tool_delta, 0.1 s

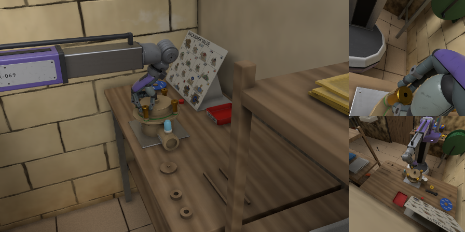R -133 547 1052, 9 100 0, -99 9 5, 21, tips 15 28 123, 24 64 123, 7 64 123, -9 32 78, -18 32 70. Base. Camera 694, -2 49 87, 100 4 0

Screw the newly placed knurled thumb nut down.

R500500500500500500484t501515495i498492498m499494497r500499496l502499496
